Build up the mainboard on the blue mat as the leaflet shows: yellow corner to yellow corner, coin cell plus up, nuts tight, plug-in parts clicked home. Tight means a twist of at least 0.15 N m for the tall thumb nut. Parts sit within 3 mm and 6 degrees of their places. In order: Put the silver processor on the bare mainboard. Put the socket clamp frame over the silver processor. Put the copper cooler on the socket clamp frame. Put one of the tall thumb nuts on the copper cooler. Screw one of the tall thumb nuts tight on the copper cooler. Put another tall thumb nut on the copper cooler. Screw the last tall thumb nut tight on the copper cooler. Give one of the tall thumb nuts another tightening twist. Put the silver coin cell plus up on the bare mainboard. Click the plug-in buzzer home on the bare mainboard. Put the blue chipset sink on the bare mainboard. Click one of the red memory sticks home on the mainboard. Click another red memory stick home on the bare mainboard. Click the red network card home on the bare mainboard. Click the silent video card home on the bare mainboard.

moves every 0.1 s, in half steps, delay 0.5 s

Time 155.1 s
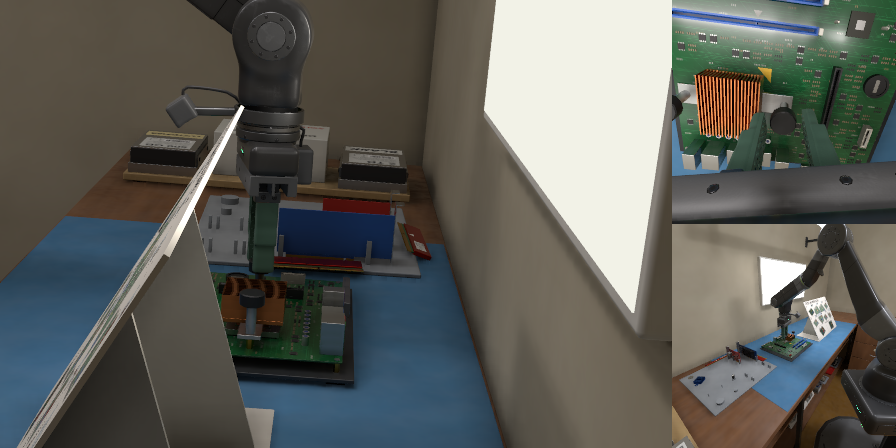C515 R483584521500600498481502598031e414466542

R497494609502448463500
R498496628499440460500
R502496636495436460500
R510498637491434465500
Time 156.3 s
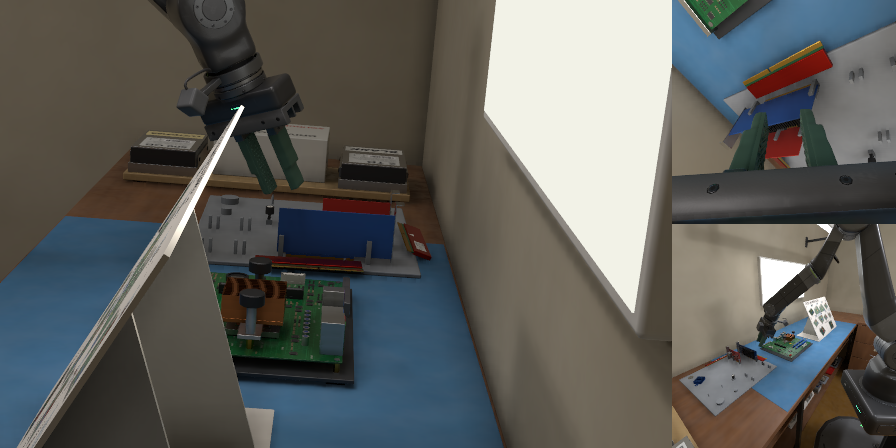C515 R489576581544589515414536535028e398458565

R558506615456440493500
R566510605450444498500
R571512594444448502500
R566512578445456507500
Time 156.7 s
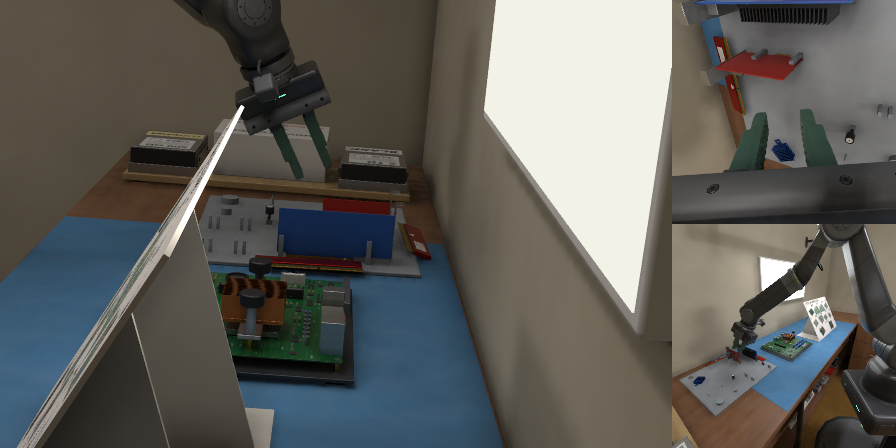C515 R498576610542588520413546483028e405465577

R555510563455466508500
R546508550464472507500
R534518537473478505500
R520536522482486504500
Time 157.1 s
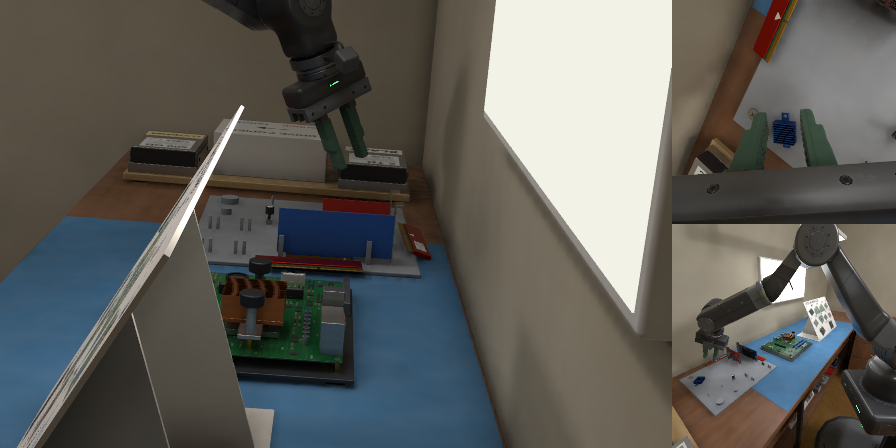C515 R512579633537593503431530434028e416484595

R509534510491492501500
R503516503
hold
R499498497
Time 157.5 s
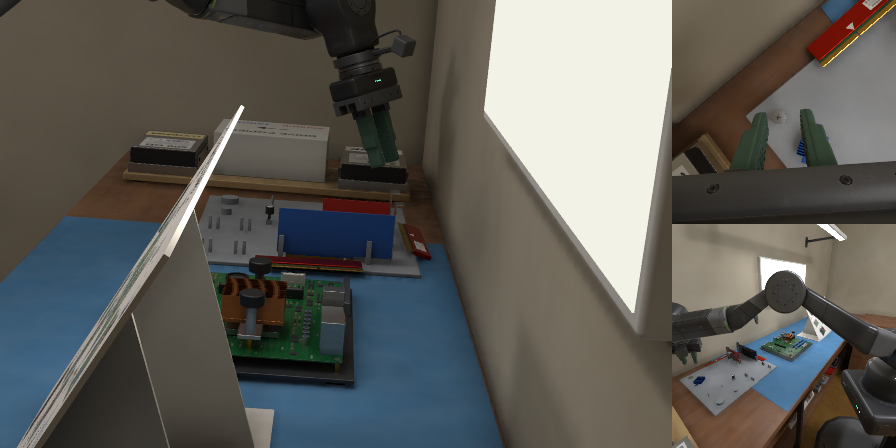C515 R523582645533593484448503415028e425511609

hold
R501514498
R501542498
R501556498
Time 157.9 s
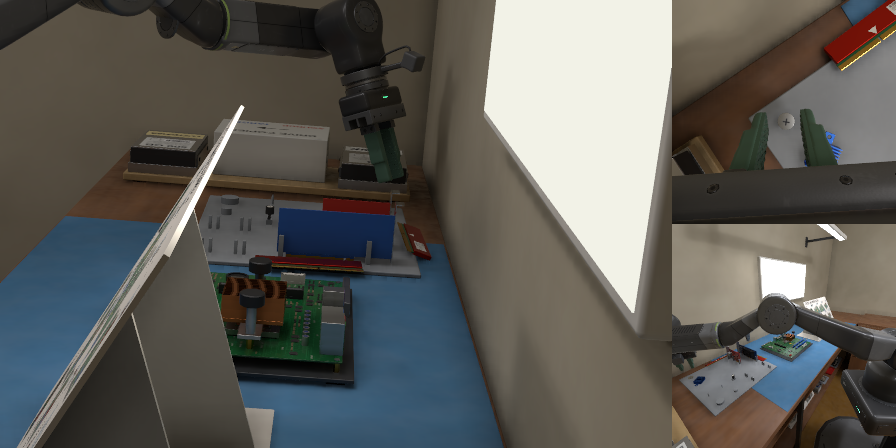C515 R524587646533592481451499413028e426518611

R499548497
R499530497
R499512497
hold
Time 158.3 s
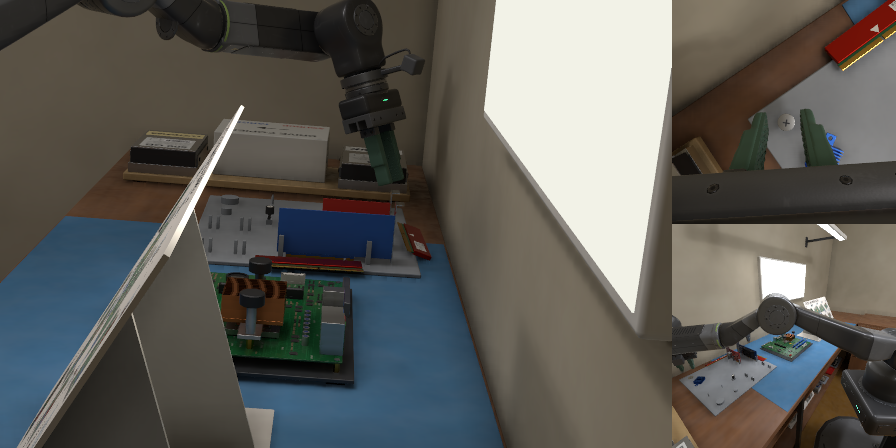C515 R524591646533592481451500413028e427520611

hold
hold
hold
R499498496
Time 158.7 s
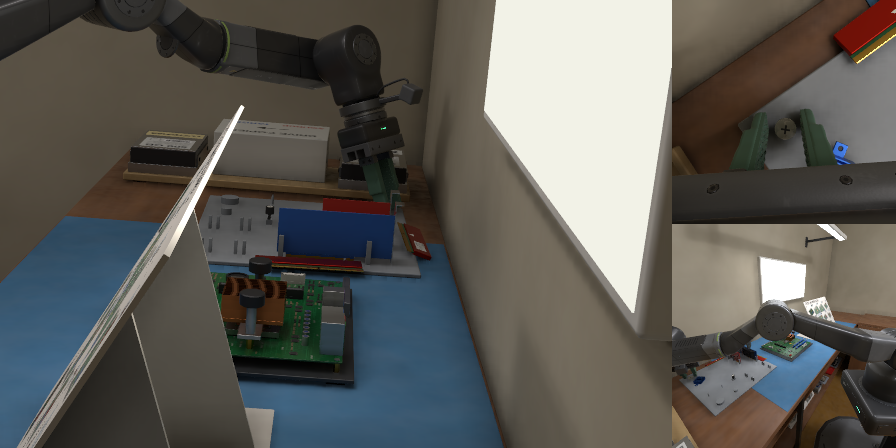C515 R524599646533592481451500413028e428523612

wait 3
R499498497500500500472
hold
hold
R498498499
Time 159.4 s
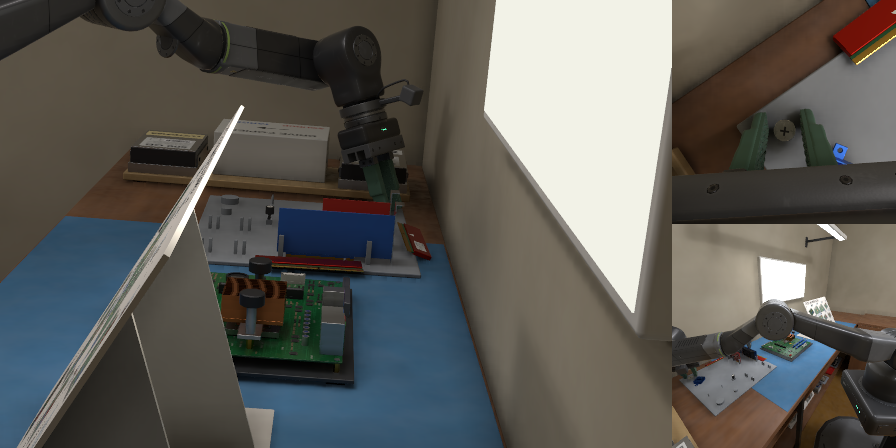C515 R525599646533592481451500413028e428523612

hold
hold
R499472497
R496444494
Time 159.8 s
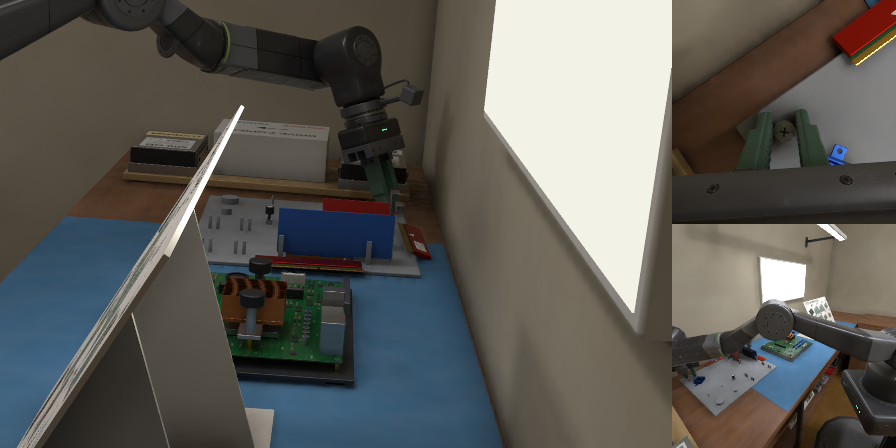C515 R525599645533593481451500413019e428523612

R487422476500498500500
R478422452499494502500
R465436423501490503500
R452462399501486503500
R447478389500484500500
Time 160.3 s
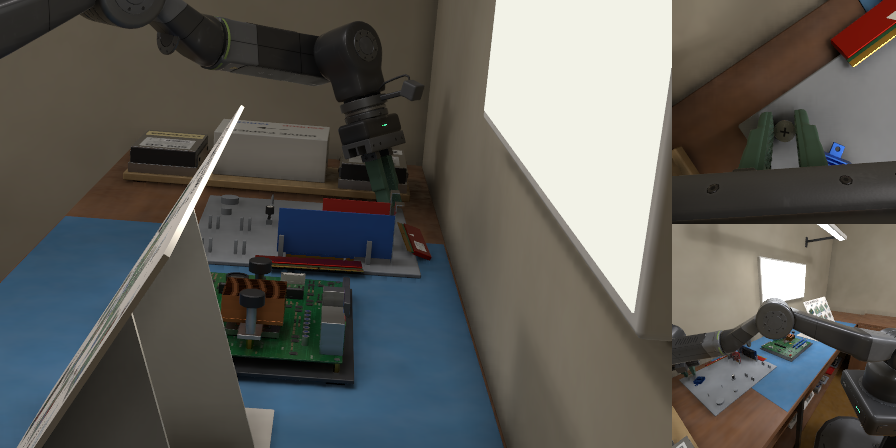C515 R524593645533592481451500413019e427520611

R446486386499484502500
R446490386499484502500
R447492384499484502500
R447496384499484502500
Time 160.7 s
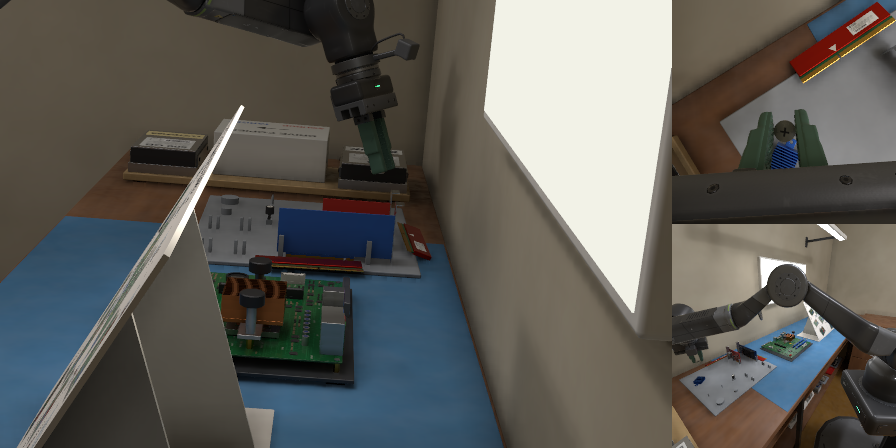C515 R517580630534593484457500410019e421494600

R446498386500486500500
R446500386500486500500
R448500387500484500500
R448502387500484500500
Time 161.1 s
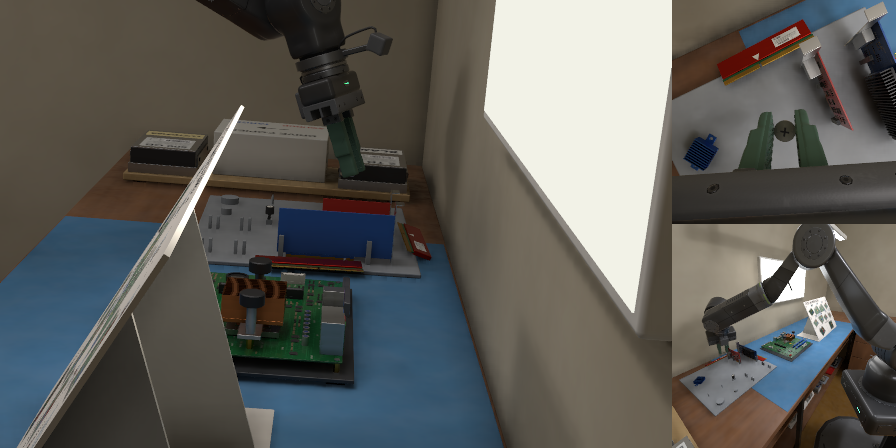C515 R506578605535593489469500405019e412474585

R448506387500484500500
R448510387498484499500
R448514391498484499500
R453524403498486499500
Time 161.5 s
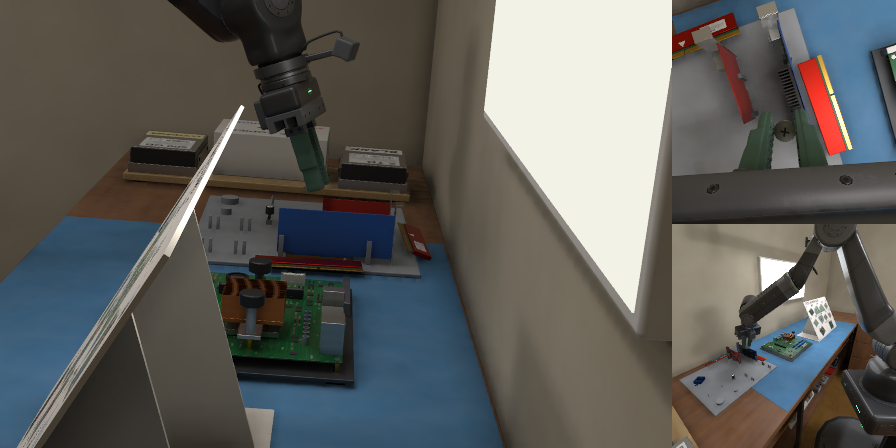C515 R495578580536593493481501402019e405463570

R461536421500490500500
R478546452500494500500
R490548480
R495532496
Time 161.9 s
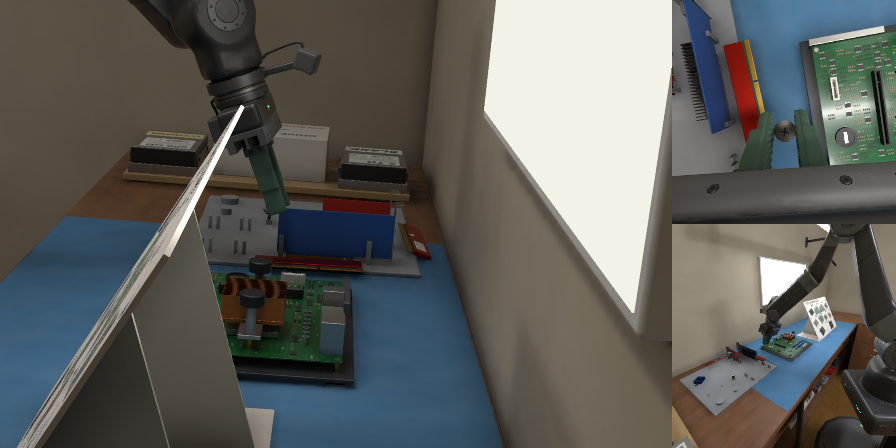C515 R483580556537593498493500400019e400457558

hold
hold
hold
hold
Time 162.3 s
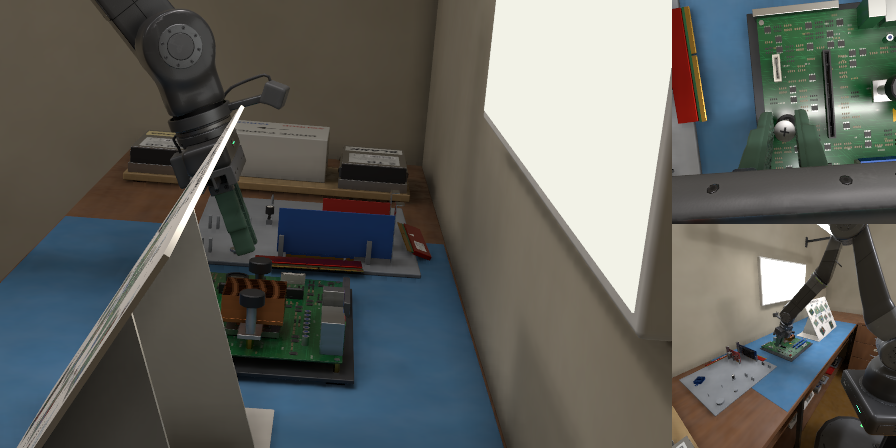C515 R478590545538593500499500400019e404460553

hold
hold
hold
hold
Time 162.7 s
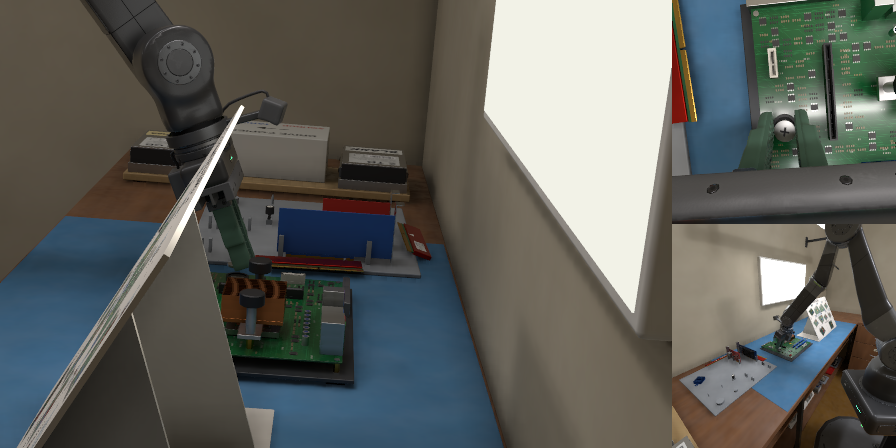C515 R478591545538593500498500400019e405460553

R499504502
R499508502
R499510502
R498508499
R498506499
R498504499
R497502501
R497502501
hold
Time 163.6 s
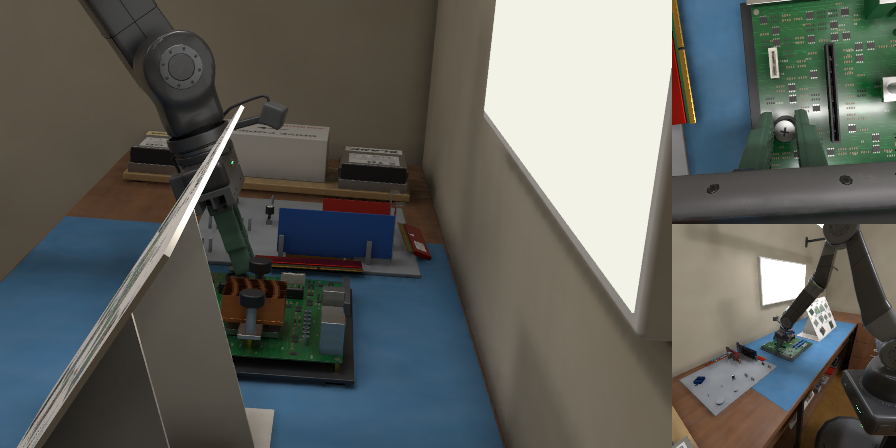C515 R478593545538593500498500400019e407461554

hold
R498498499
hold
hold
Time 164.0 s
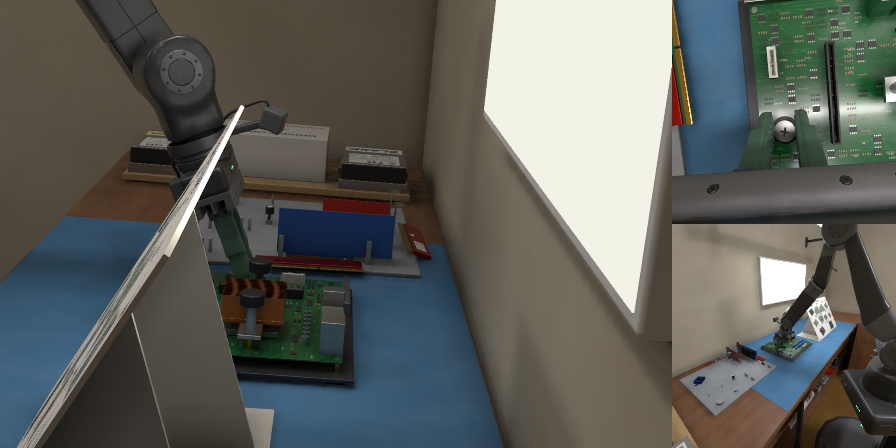C515 R478594545538593500499500400019e408462554

hold
R497498501500500500510
R497498501500500500507
hold
